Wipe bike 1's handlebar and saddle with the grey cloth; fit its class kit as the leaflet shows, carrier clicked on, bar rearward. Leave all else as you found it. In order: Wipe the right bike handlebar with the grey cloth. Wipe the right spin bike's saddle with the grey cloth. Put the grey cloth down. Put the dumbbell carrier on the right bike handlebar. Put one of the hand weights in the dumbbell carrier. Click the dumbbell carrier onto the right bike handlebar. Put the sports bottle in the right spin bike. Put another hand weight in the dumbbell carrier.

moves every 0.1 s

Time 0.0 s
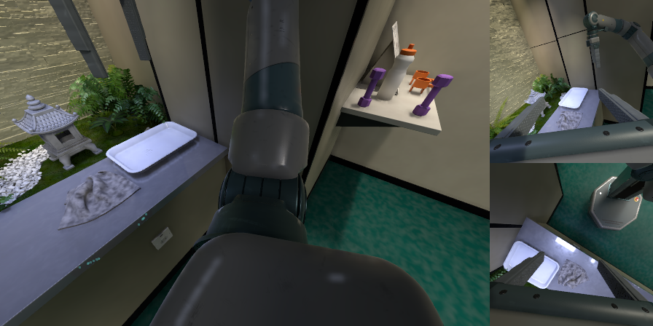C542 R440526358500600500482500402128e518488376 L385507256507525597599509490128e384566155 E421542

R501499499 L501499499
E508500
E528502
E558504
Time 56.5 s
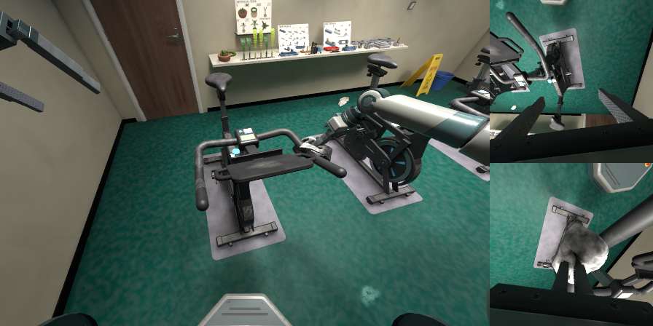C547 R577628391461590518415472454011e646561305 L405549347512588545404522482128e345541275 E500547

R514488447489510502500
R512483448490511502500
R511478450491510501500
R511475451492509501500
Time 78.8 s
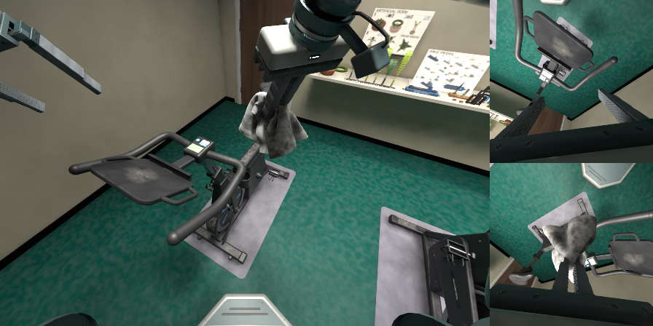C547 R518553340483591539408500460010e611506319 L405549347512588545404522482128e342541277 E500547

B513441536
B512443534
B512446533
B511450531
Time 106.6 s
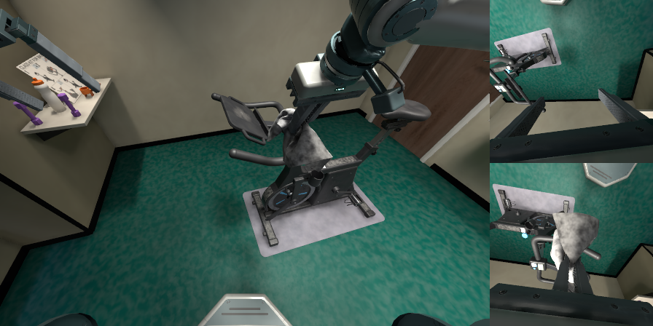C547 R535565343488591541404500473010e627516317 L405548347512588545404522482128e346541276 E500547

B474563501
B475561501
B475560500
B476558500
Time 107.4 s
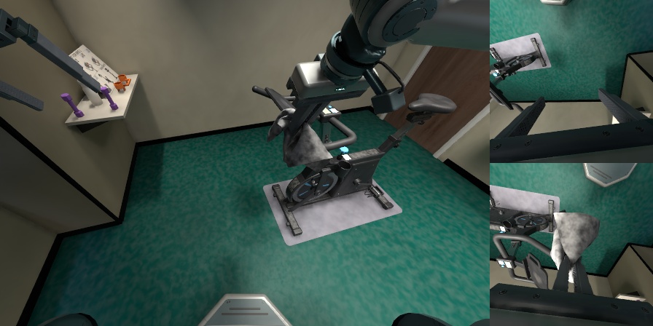C547 R535565343488591541404500473010e629516318 L406548347512588545404522482128e348541277 E500547

B482545500
B483541501
B484538501
B486535500
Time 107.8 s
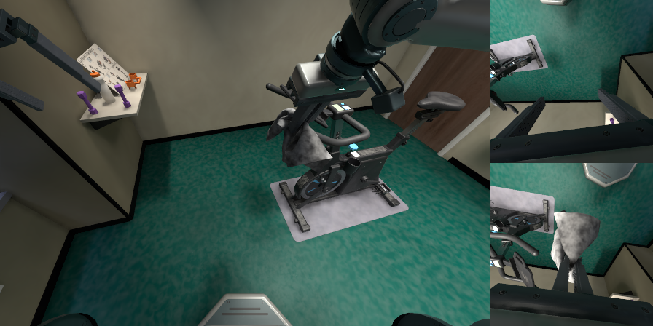C547 R535565343489591541404500473010e629516318 L406548347512588545404522482128e348541277 E500547

B487531500
B488527500
B490524500
B492521500
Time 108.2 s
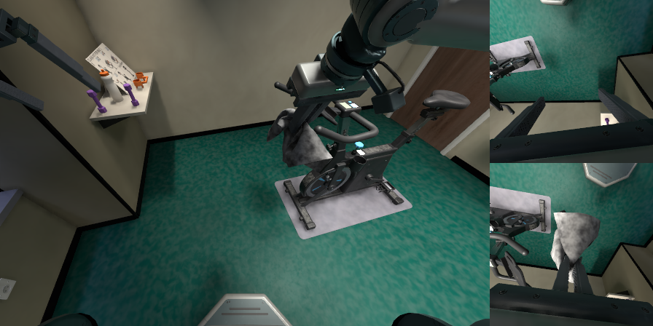C547 R535565343488591541404500473010e627516317 L406548347512588545404522482128e346541276 E500547

B493517500
B495512500
B497508501
B498505501
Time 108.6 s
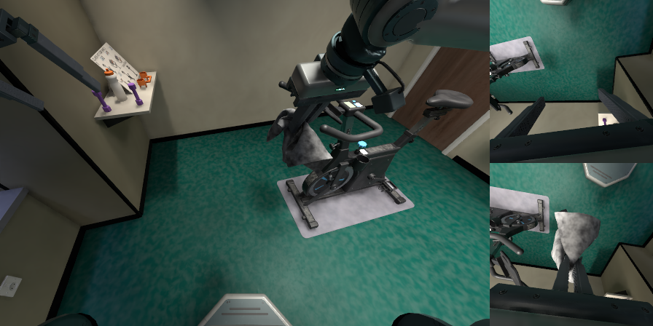C547 R535565343489591541404500473010e628516317 L406548347512588545404522482128e346541276 E500547

B500502501
B503502504
B507505511
B511509517
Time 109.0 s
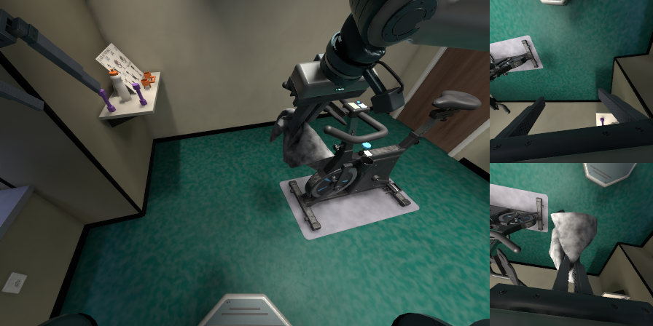C547 R535565343488591541404500472010e626517316 L405548348512588545404522482128e345541277 E500547

B515512523
B519515529
B522518535
B525520541
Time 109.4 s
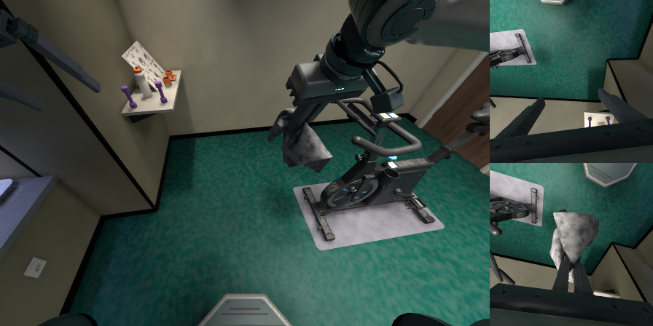C547 R535565343488591541404500473010e626516317 L405548348512588545404522482128e345541276 E500547

B528523546
B532526551
B535529556
B537531560
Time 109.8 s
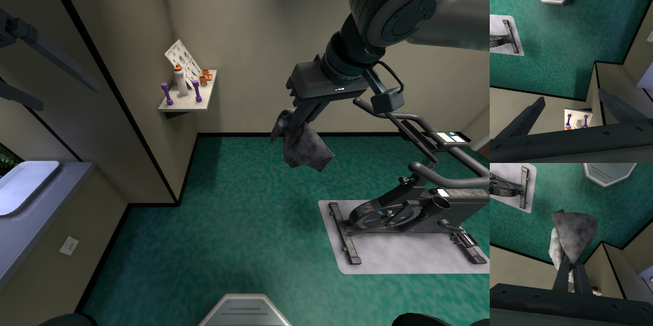C547 R535565343488591541404500473010e630516312 L405548347512588545404522482128e348541278 E500547

B539534564
B542536568
B544538572
B545539575
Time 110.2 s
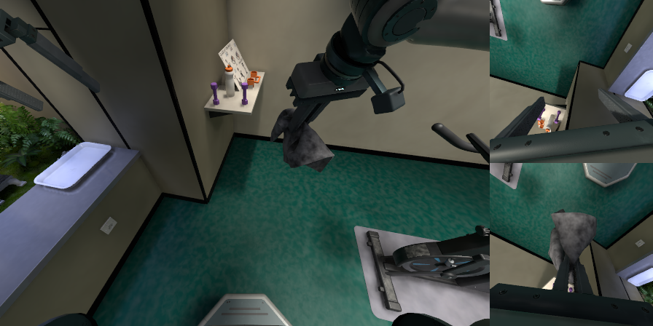C547 R535565342488591541404500473010e631516310 L405548347512588545404522482128e348541278 E500547

B546541578
B548542580
B549543581
B550544583
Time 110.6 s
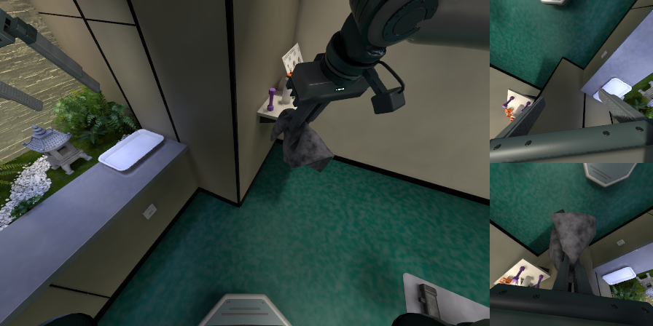C547 R535565342488591540404500473010e631516309 L405548347512588545404522482128e349541277 E500547

B551545584
B551545584
B550545584
B550544584
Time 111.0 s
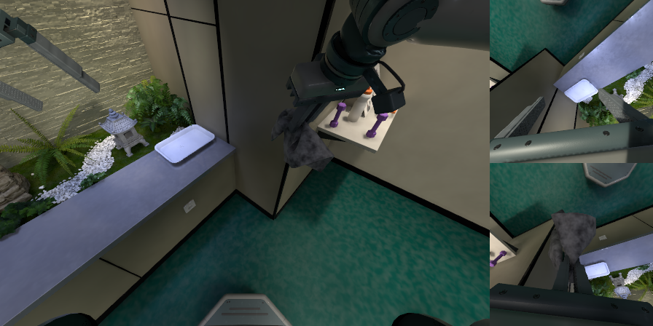C547 R535565342488591540404500473010e631516309 L405548347512589545404522482128e349541277 E500547

B550544583
B549543581
B548542579
B546540577
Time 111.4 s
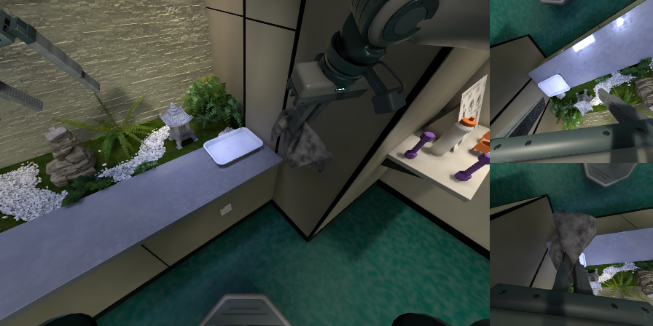C547 R535565342488591540404500473010e631516310 L405548347512588545404522482128e349541277 E500547

B545539575
B543538572
B541536568
B539533564
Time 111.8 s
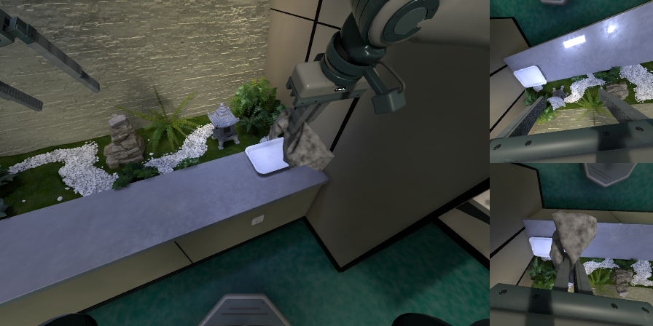C547 R535565342489591540404500473010e631516311 L405548347512588545404522482128e349541277 E500547

B537531560
B534528555
B531526550
B528523545
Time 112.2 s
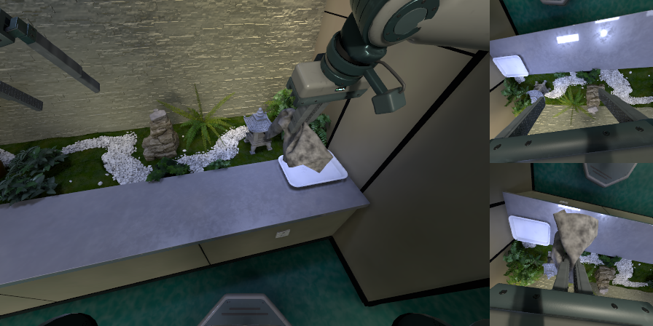C547 R535565342489591540404500473010e630516312 L405548347512588545404522482128e348541276 E500547

B525520540
B521517535
B518514529
B515511522
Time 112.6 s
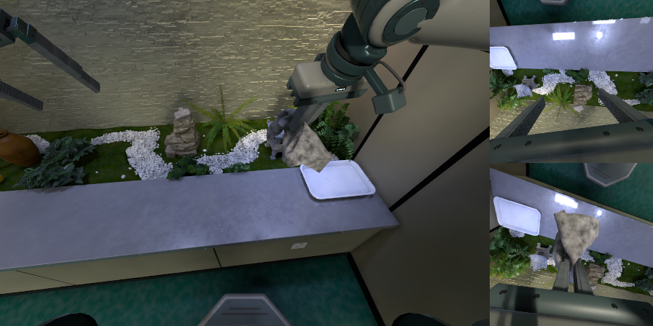C547 R535565342489591540404500473010e627516316 L406548347512588545404522482128e346541275 E500547

B511508516
B506505511
hold
hold
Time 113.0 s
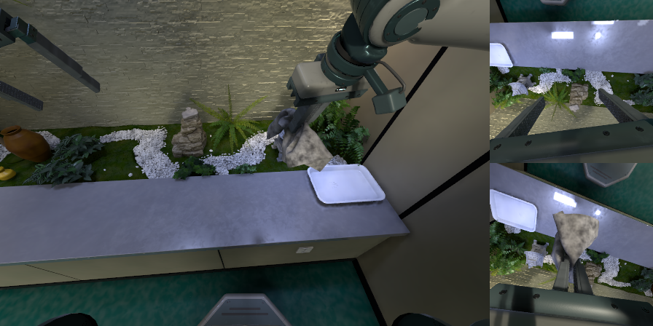C547 R535565342489591540404500473010e627516316 L406548347512588545404522482128e346541275 E500547

hold
hold
hold
hold
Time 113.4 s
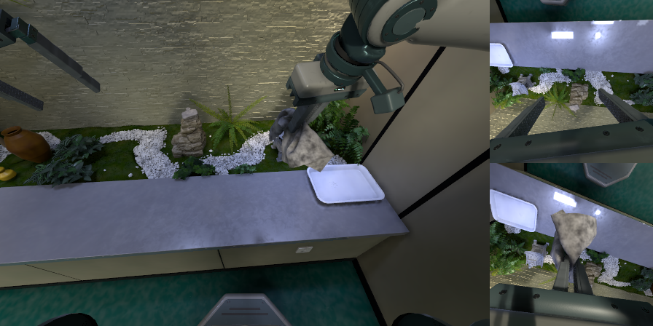C547 R535565343488591541404500473010e626516317 L405548347512588545404522482128e345541276 E500547

hold
hold
hold
hold
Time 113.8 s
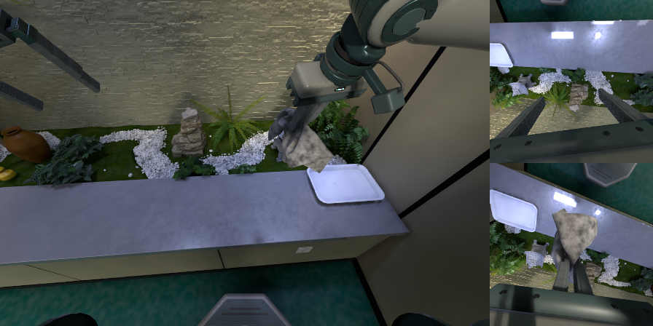C547 R535565342488591541404500473010e626516317 L405548347512588545404522482128e345541276 E500547

hold
hold
hold
hold
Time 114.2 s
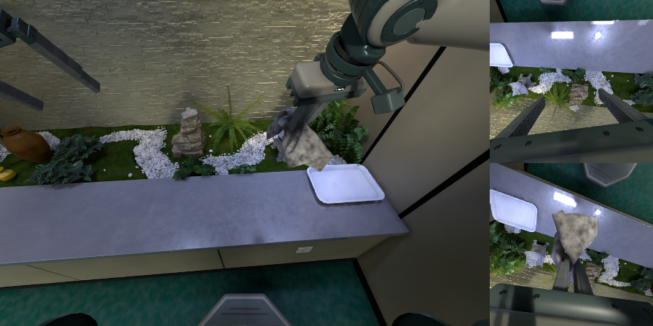C547 R535565342488591541404500473010e626516317 L405548347512588545404522482128e345541276 E500547

hold
hold
hold
L501499499
